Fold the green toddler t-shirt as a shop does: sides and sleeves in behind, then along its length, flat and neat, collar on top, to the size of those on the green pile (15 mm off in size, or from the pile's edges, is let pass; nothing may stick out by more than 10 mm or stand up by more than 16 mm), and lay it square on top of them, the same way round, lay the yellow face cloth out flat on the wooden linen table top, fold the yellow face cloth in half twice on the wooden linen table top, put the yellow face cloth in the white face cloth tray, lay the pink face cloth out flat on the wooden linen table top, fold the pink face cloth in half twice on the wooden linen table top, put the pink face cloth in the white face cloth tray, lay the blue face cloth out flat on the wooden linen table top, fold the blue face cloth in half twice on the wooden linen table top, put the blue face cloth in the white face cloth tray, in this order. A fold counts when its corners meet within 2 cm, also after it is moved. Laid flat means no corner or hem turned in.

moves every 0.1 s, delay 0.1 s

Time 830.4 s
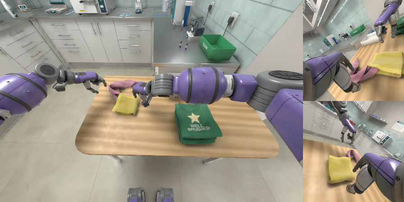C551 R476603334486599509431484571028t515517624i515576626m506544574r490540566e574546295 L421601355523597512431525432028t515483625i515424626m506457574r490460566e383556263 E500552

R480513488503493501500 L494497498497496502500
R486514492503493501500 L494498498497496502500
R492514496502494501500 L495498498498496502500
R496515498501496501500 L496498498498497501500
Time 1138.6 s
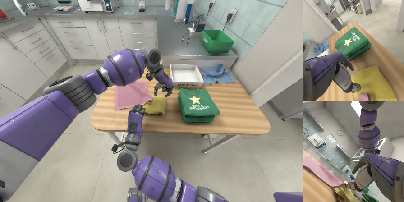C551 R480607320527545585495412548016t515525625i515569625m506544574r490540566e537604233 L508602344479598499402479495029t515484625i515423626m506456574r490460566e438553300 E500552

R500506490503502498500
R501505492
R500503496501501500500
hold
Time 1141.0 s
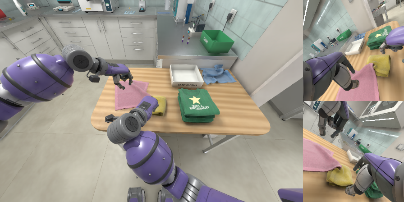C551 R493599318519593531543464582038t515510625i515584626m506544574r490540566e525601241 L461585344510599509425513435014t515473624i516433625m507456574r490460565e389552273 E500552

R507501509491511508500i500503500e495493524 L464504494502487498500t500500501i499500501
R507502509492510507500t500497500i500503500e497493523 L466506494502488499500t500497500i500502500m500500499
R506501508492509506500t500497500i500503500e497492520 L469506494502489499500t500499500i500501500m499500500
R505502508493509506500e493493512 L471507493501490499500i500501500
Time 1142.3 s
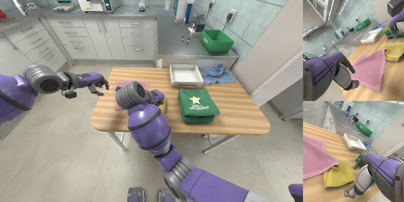C551 R497601324505600505569493572047t515505625i515589626m506544574r490540566e517595253 L435590339511598518451521415013t515473624i516433626m506457574r490460566e374545250 E500552

B524500500
R500501502499500500500 B537500500
B541500500
B532500500
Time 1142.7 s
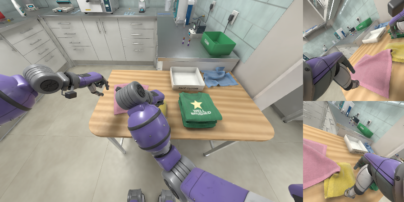C551 R497601324505600505569493572047t515505625i515589626m506544574r490540566e517596251 L435590339511598518451521415013t515473624i516433626m506457574r490460566e374545248 E500552

B515500501
hold
hold
hold
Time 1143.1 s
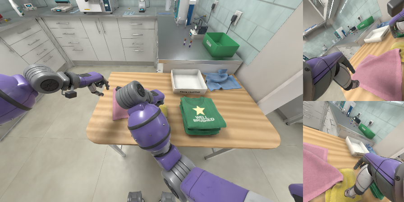C551 R497601324505600505569493572047t515505625i515589626m506544574r490540566e517595254 L435590339511598518451521415013t515473624i516433626m506457574r490460566e374545251 E500552

hold
hold
hold
hold
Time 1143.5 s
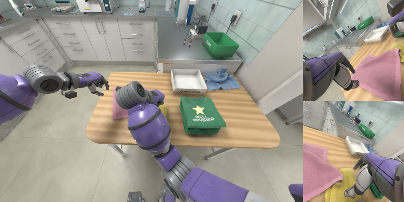C551 R497601324505600505569493572047t515505625i515589626m506544574r490540566e517595253 L435590339511598518451521415013t515473624i516433626m506457574r490460566e374545250 E500552

hold
R500501501
R500506500499500501500e504501501
R501513500498501502500e509502502
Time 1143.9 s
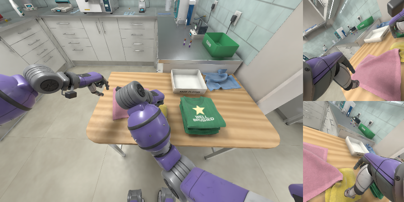C551 R497602324505600504569494572047t515505625i515589626m506544574r490540566e517596253 L435590339511598518451521415013t515473624i516433626m506457574r490460566e374545250 E500552

R501519501498501502500e513503502
R501521502498501503500e513503502
R501520502498501503500e514503504
R501516501498501502500e513502505
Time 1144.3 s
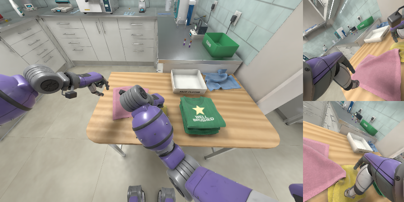C551 R497609324501600502571498571047t515505625i515589626m506544574r490540566e521597254 L435590339511598518451521415013t515473624i516433626m506457574r490460566e374545250 E500552

R501509501499500501500e508501504
R500503500e503500501
hold
hold
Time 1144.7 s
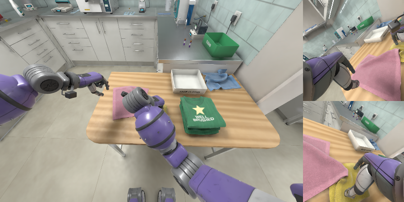C551 R498612324500600501571499571047t515505625i515589626m506544574r490540566e525597255 L435590339511598518451521415013t515473624i516433626m506457574r490460566e374545250 E500552

R500505500499500500500
R500508500e506501501
R500510500e509501503
R500509500e509501503
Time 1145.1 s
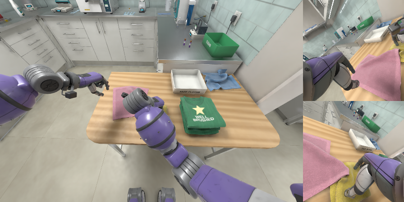C551 R498614324500600500571500571047t515505625i515589626m506544574r490540566e526597255 L435590339511598518451521415013t515473624i516433626m506457574r490460566e374545250 E500552

R500510499e508501502
R500509499e507501501
R500506500t500502500i500497500e504501501
R500503500t500506500i500492500m500500497r500501498e501500500
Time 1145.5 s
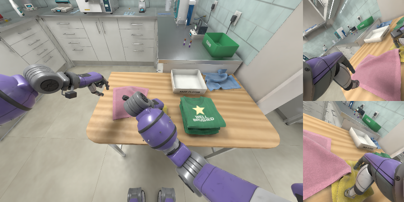C551 R497618324500600500571500571047t515505625i515589626m506544574r490540566e529598256 L435590339511598518451521415013t515473624i516433626m506457574r490460566e374545250 E500552

Rt500508500i500491500r500500497
Rt500506500m500500497r500500497
Rt500504500m500500497r500500497
Rm500500497r500500497
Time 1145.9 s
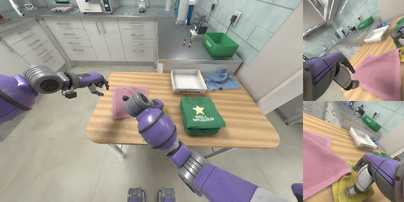C551 R497618324500600500571500571037t515511625i515582625m506544571r490540563e529598256 L435590339511598518451521415013t515473624i516433626m506457574r490460566e374545250 E500552

Ri500498500r500501498
R500502500t500501500r500501500
Rm500500501r500500502
Rm500500502
Ri500499500m500500503r500499502
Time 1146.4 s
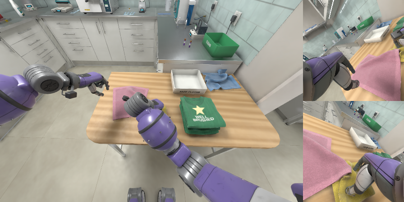C551 R497619324500600500571500571037t515511625i515582625m506544569r490541561e529598256 L435590339511598518451521415013t515473624i516433626m506457574r490460566e374545250 E500552

R500502500r500500502
hold
Rt500500499
Rt500499500i500501500m500500501r500500501
Rt500497500i500503500m500500502r500500502
Rt500496500i500505500m500500502
Rt500496500
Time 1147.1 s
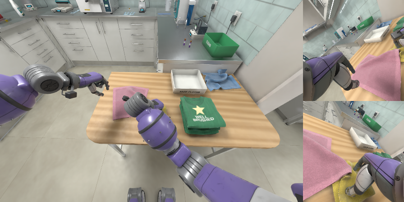C551 R497619324500600500571500571040t515509624i515584625m506544573r490541565e529598256 L435590339511598518451521415013t515473624i516433626m506457574r490460566e374545250 E500552

Rt500496500i500505500
R501502500
Rt501497500i501504500
Rt501499500i501501500
R500502500t500505500i500495500
Rt500510500i500490500m500500497r500500497
Rt501513500i501488500
R500502500t501512499i501488499m500500497r500500497
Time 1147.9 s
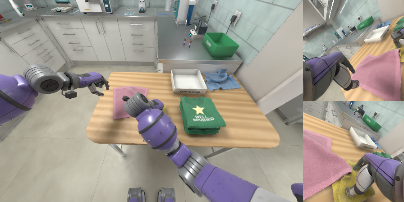C551 R497619324500600500571500571037t515511625i515583625m506544572r490541564e529598256 L435590339511598518451521415013t515473624i516433626m506457574r490460566e374545250 E500552

Rm500500497r500500497
Rm500500497
Rt500501500i500499500m500500499r500500499
Rt500495501i500504501m500499503r500500503
Rt499492501i499506501m500500505r500499505
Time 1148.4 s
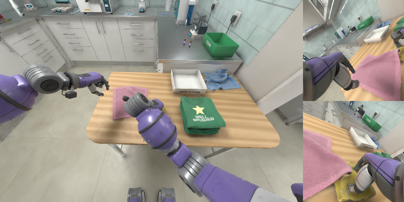C551 R497619324500600500571500571025t515519624i516575625m506544568r490541561e529598256 L435590339511598518451521415013t515473624i516433626m506457574r490460566e374545250 E500552

Ri499507500m500500505
Rt500493500i500507500
Ri500506500
hold
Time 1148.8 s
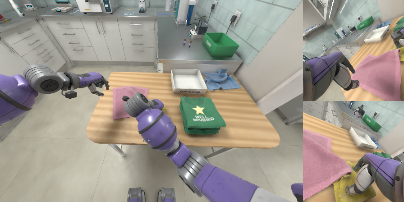C551 R497619324500600500571500571034t515513625i515581625m506544574r490540566e529598256 L435590339511598518451521415013t515473624i516433626m506457574r490460566e374545250 E500552

Rt500499500i500502501
R500503500t500504500i500497500
Rt501509500i501492500m500500498r500501498
Rt501514499i501488499m500500497r500500497
R500502499i501488499m500500497r500500497
Rt501510499i501490499m500500497r500500497
